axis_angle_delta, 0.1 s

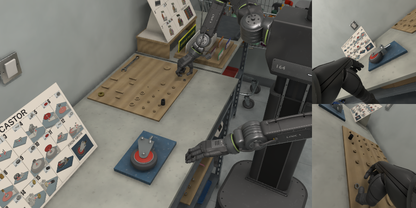R 43 -514 35, 0 0 -100, 78 -63 0, 13, tips 14 21 91, 14 57 91, 5 36 62, -9 34 56, -18 33 50. L 588 -167 117, 12 -27 -96, -41 87 -29, 81, tips 13 10 103, 18 -89 104, 3 -90 105, -11 -90 102, -24 -88 86. Base. Camera 1316 101 938, -68 -41 -61, -52 85 0

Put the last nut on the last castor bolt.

right position: 0.0 0.0 -0.6; gripper: 1.3; thumb: 0.0 0.0 0.0; index: -0.1 0.0 0.0; middle: 0.0 0.0 0.0; ring: 0.0 0.0 -0.1; little: 0.0 0.0 0.0
left position: 0.0 0.0 0.0
base: 0.0 0.0 0.0
